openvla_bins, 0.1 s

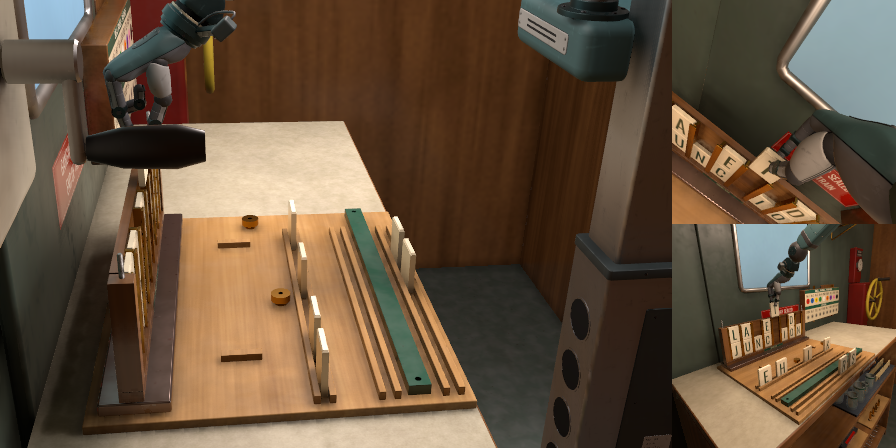R -252 -114 1047, -5 94 34, -98 1 -17, 0, tips 16 36 124, 16 54 126, 6 45 63. Base. Camera 597, 3 -90 -43

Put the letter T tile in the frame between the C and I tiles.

127 130 129 128 128 128 0 128 128 128 128 128 128 128 128 128 128 128 128
